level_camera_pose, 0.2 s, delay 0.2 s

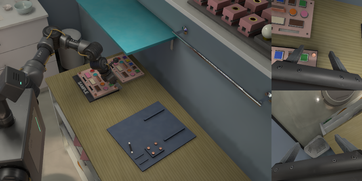R -55 1032 348, 0 100 0, -14 0 99, 110. L -108 1230 1340, 43 88 21, 43 0 -90, 79. Base. Camera 1289, 0 69 72, 100 0 0
R486758337500600500486500599110 L473808585543588521543500410079 B500500500

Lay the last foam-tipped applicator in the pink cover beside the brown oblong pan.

L478808560544588518539499408079
